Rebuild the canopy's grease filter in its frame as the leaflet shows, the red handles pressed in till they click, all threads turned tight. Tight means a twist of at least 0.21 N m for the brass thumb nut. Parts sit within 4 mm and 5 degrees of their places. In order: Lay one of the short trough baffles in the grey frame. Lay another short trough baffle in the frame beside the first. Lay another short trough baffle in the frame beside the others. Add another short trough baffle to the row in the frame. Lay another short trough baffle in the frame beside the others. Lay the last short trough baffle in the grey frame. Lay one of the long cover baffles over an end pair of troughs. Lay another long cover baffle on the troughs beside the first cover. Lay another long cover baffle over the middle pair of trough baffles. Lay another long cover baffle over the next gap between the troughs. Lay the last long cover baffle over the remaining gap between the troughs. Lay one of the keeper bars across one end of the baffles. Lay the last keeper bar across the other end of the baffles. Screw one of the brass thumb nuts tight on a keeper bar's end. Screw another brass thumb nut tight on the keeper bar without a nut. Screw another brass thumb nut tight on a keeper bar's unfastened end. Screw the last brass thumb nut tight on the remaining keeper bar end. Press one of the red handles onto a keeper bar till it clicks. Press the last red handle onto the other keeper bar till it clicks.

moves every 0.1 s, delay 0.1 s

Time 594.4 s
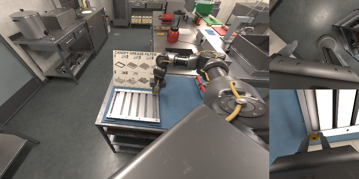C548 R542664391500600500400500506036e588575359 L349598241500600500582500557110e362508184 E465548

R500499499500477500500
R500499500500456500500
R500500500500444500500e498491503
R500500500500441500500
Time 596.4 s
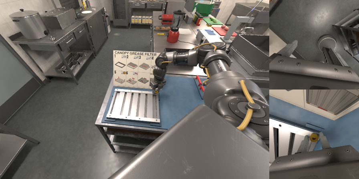C548 R542664391501600500585499553036e586566362 L349598241500600500582500557110e362508184 E465548

R501500500499441500500e497492502
R500499500499441500500
R499499500500441500500
R500500499500441500500
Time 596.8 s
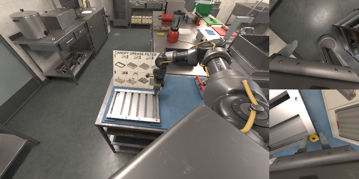C548 R542664391501600500516500599036e585563362 L349598241500600500582500557110e362508184 E465548

R500500500499441500500
R500500500499445500464
R501500500500464500500
R500500500500485500500
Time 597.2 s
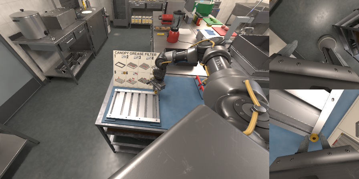C548 R542664391501600500442500581029e584561363 L349599241500600500582500557110e362508184 E465548

R500500500500497500500
hold
hold
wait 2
R500500500500523500500e500500500
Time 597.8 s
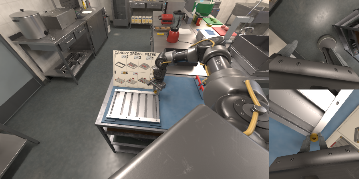C548 R542664391501600500437500577026e584561363 L349599241500600500582500557110e362508184 E465548

R500500500500547500500
R500500500500559500500
R500500500501558500500
R500500500501559500500
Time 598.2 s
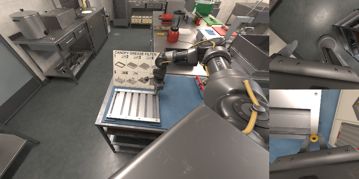C548 R542664391501600500494500600026e585562363 L349598241500600500582500557110e362508184 E465548

R500500500501559500500e503503498
R500500500501559500500
R500500500501559500500
R500500500501559500500
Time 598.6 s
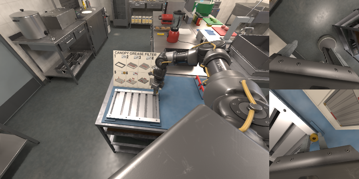C548 R542664391500600500570500571026e586564362 L349599241500600500582500557110e362508184 E465548

R500500500501559499500
R500500500501559499500
R500500500501559500500e500503500
R500500500500559500500
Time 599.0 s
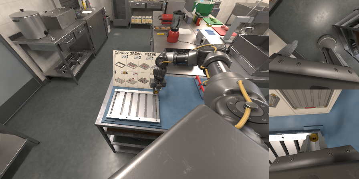C548 R542664391500600500600500506026e586567361 L349598241500600500582500557110e361508184 E465548

R500500500500559500500
R500500500500559500500
R500500500500559500500
R500500500501559500500
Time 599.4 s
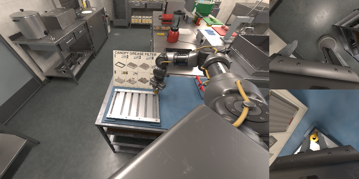C548 R542664391500600500571500430026e587569361 L349598241500600500582500557110e362508184 E465548

R500500500501559499500
R500500500500559500500e501503499
R500500500500559500500
R500500500501559500500
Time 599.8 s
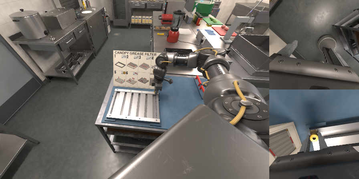C548 R542664391501600500485500401026e587571360 L349598241500600500582500557110e362508184 E465548

R500500500501559500500
R500500500501559500500
R500500500501559500500e501502499
R500500500501559500500
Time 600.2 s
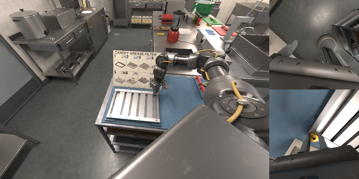C548 R542664391500600500417500445026e588573359 L349598241500600500582500557110e362508184 E465548

R500500500501555500510
R500500500500536500500
R500500500500515500500
hold
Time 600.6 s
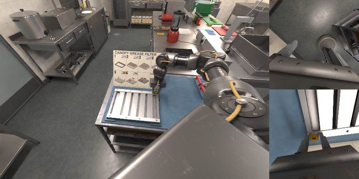C548 R542664391500600500400500503036e588575359 L349598241500600500582500557110e362508184 E465548

R500500500500496500500
R500500500500477500500
R500500500500455500500
R500500500500444500500
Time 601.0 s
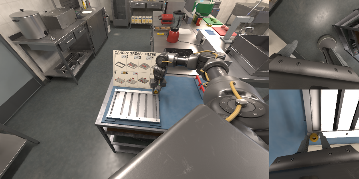C548 R542664391500600500401500485036e588575359 L349598241500600500582500557110e362508184 E465548

R500499500500442500500e499493502
R500500500500441500500
R500500500500440500500
R500500499500441500500
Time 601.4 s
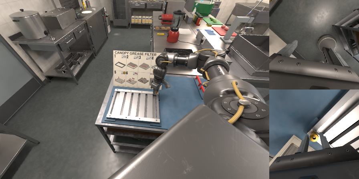C548 R542664391500600500436500423036e588573360 L349598241500600500582500557110e362508184 E465548

R500499500500441500500
R501500500500441499500e497493503
R501500500500441500500
R500500500499441500500
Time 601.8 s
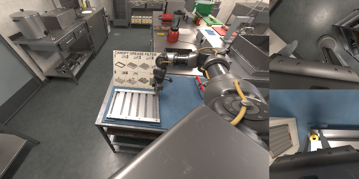C548 R542664391501600500514500401036e587571360 L349598241500600500582500557110e362508184 E465548

R500500500499441500500
R499499500500441500500
R500500500500441500500
R500500500500442500500e498492502
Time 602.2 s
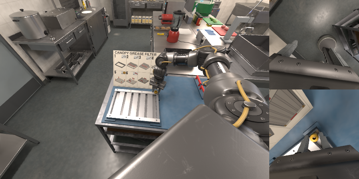C548 R542664391500600500589500454036e587569361 L349598241500600500582500557110e362508184 E465548

R500500500500442500500
R500499500500441500500
R500500500500440500500
R500500500500441500500
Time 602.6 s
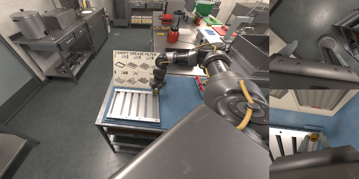C548 R542664391501600500594499535036e586566362 L349598241500600500582500557110e362508184 E465548

R500500500499442500500
R500500500499442500500e497492502
R500499500500441500500
R500499499500441500500
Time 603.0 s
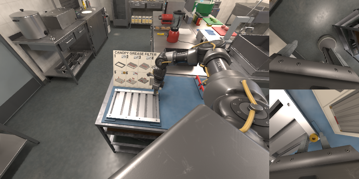C548 R542664391501600500546500589036e585564362 L349598241500600500582500557110e362508184 E465548

R500500500500441500500
R500500500499442500500
R501500500499445500464
R500500500500464500500
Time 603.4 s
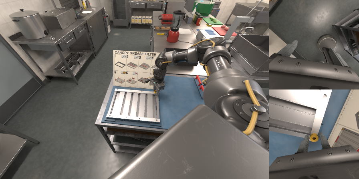C548 R542664391501600500456500590036e584561363 L349598241500600500582500557110e362508184 E465548

R500500500500484500500
hold
hold
hold
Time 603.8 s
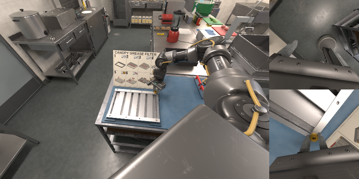C548 R542664391501600500436500577026e584561363 L349598241500600500582500557110e362508184 E465548

hold
R500500500500521500500e501499499
R500500500500543500500
R500500500500553500500
R500500500501553500500
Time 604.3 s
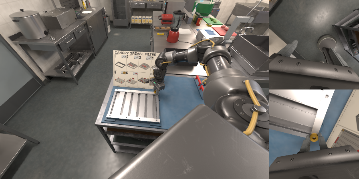C548 R542664391501600500461500592026e584561363 L349598241500600500582500557110e362508184 E465548

R500500500501553500500
R500500500501554500500
R500500500501553500500e502503499
R500500500501553500500
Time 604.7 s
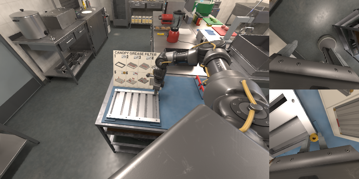C548 R542664390500600500544500590026e585564362 L349598241500600500582500557110e362508184 E465548

R500500500501553500500
R500500501501554500500
R500500501501554499500
R500500501501554499500
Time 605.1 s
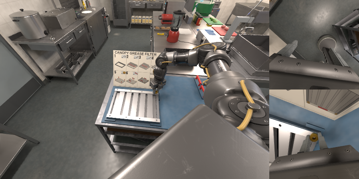C548 R542664390500600500590500544026e586566362 L349598241500600500582500557110e362508184 E465548

R500500501501554499500
R500500501501554500500e500501500
R500500501501553500500
R501500501501553500500
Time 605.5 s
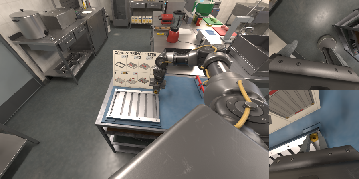C548 R542664391500600500592500460026e587568361 L349598241500600500582500557110e362508184 E465548

R501500501500553500500
R501500500500552500500
R501500500500542500500
R501500500500531500500
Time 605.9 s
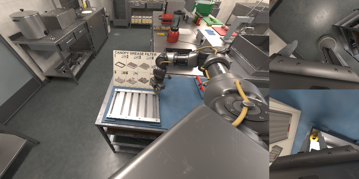C548 R542664391500600500549500413026e587570361 L349598241500600500582500557110e362508184 E465548

R501500500500525500500
R501500500500524499500
R501500500500524499500
R501500500500524500500
